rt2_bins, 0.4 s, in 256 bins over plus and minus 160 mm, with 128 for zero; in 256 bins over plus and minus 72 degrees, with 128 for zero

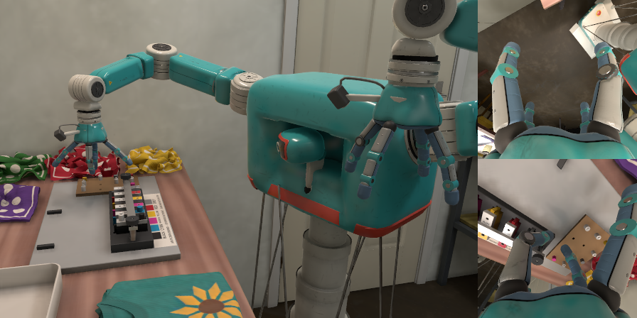R 428 -470 114, 0 1 -100, -51 -86 -1, 21, tips 0 -17 123, 96 0 108, 0 17 123, -96 0 108. L 316 333 301, 1 1 -100, 0 -100 -1, 126, tips 0 73 123, 73 0 123, 0 -73 123, -73 0 123. Base. Camera 817 598 488, -62 -73 -30, -77 64 3

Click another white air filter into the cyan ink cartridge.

0 132 79 101 128 128 129 213 128 128 128 128 128 128 128 128 128 128 128 128 128 128 128 128 128 128 0 128 128 128 128 128 128 128 128 128 128 128 128 128 128 128
